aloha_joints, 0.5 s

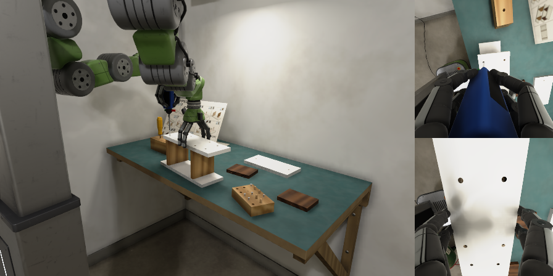R joints -33 45 21 21 33 -105 78, 578 126 161, 1 1 -100, 98 -22 1, 113, tips 18 -65 147, 18 64 148, -18 64 147, -18 -65 147. L joints 9 10 78 24 121 147 -89, 570 272 312, 0 -1 -100, 94 -35 0, 18, tips 18 17 145, 18 -18 145, -18 -18 146, -18 18 146. Torso joints 790. Base. Camera -273 -617 503, 75 59 -28, 62 -79 0
[0.154, 0.180, 1.355, 0.426, 2.107, 2.570, -1.546, 0.15, 0.018, 0.017, 0.145, 0.018, -0.018, 0.145, -0.018, -0.018, 0.146, -0.018, 0.018, 0.146, -0.576, 0.786, 0.368, 0.371, 0.576, -1.830, 1.370, 0.90, 0.018, -0.065, 0.147, 0.018, 0.064, 0.148, -0.018, 0.064, 0.147, -0.018, -0.065, 0.147, 0.790, 0.000, 0.000, 0.000]

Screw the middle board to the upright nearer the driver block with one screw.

[0.154, 0.184, 1.314, 0.440, 2.126, 2.546, -1.529, 0.02, 0.016, -0.016, 0.127, 0.022, 0.030, 0.108, -0.014, 0.030, 0.111, -0.014, -0.030, 0.113, -0.574, 0.812, 0.323, 0.361, 0.561, -1.798, 1.351, 0.78, 0.018, -0.023, 0.147, 0.019, -0.001, 0.140, -0.017, -0.009, 0.134, -0.017, 0.006, 0.137, 0.789, 0.000, 0.000, 0.000]
